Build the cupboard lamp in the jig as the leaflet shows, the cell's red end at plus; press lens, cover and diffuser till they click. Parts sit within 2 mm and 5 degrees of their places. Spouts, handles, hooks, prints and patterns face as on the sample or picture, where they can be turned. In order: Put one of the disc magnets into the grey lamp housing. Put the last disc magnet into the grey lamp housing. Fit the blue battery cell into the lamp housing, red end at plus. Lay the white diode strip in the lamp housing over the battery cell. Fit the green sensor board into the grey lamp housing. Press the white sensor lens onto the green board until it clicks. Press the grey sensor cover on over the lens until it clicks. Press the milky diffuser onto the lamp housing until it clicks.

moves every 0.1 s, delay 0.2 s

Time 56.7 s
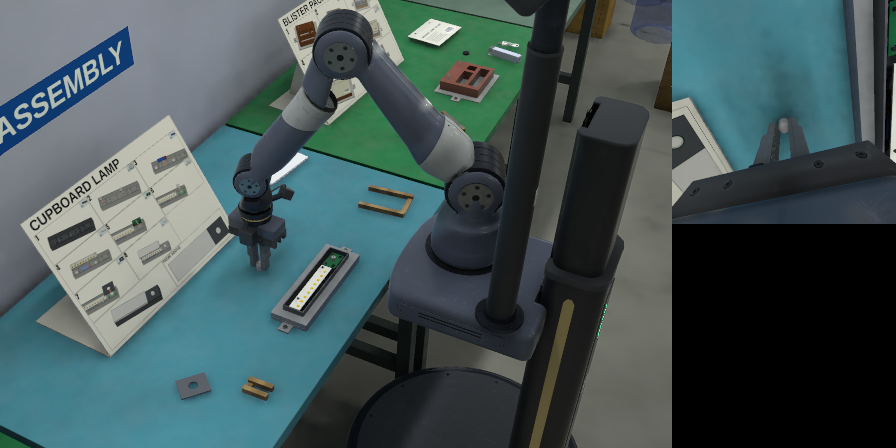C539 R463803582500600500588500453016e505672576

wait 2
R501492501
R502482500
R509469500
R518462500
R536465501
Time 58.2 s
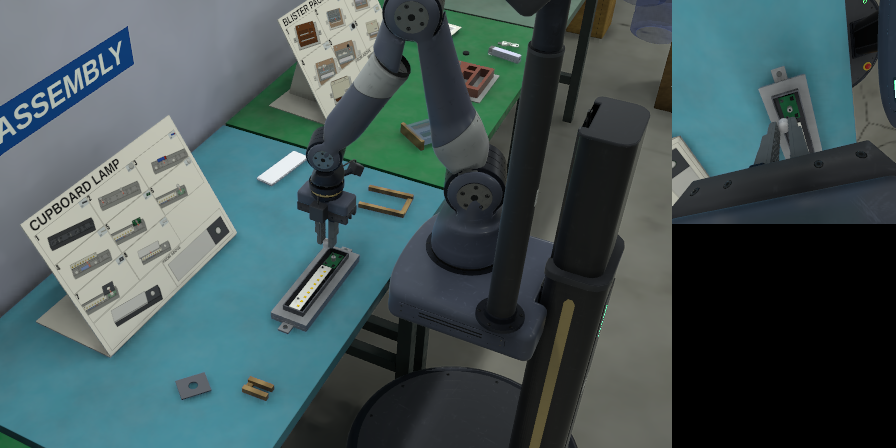C539 R500789582500600500588500453015e534654575

hold
hold
hold
hold
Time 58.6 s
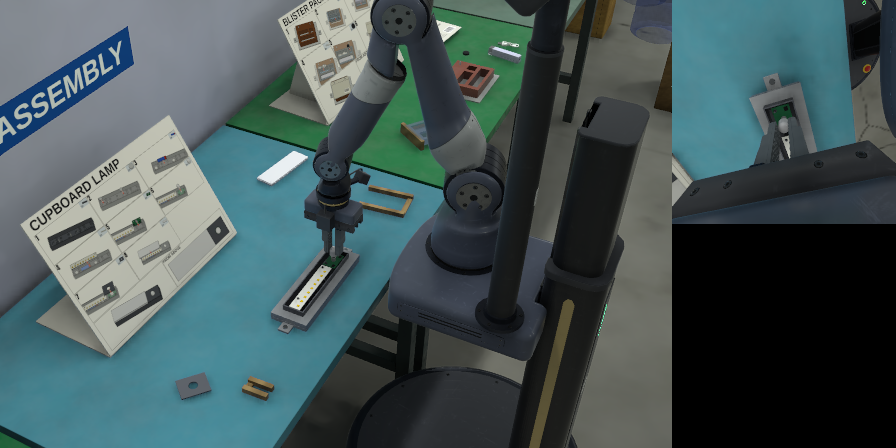C539 R502793582500600500588500453015e530655576

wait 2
R501503501
R501507501
R501508500
R500507500
R501505500
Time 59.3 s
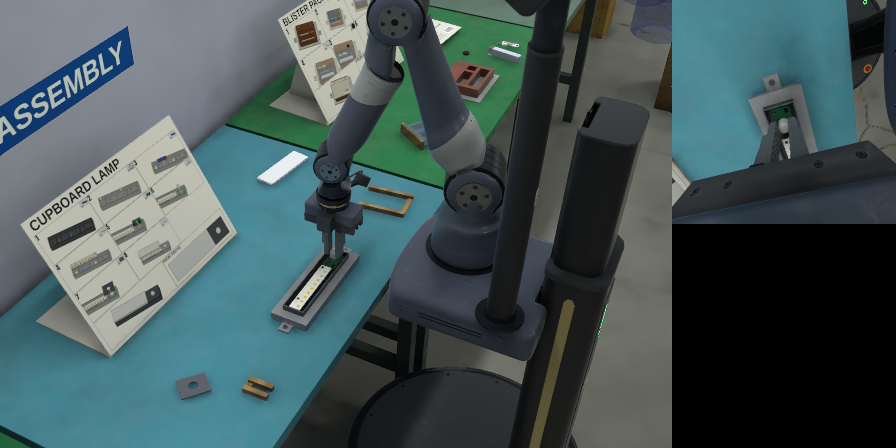C539 R502795582500600500588500453015e528656577

R501504501
hold
hold
hold
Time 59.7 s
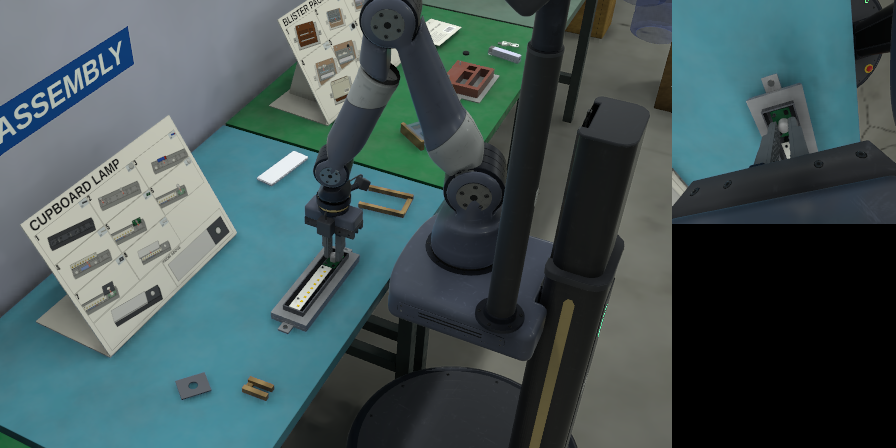C539 R502797582500600500588500453015e525658577

R501502500
R501504500
R501506500
R501507500
hold
R501508500
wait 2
R501503500
R501498500
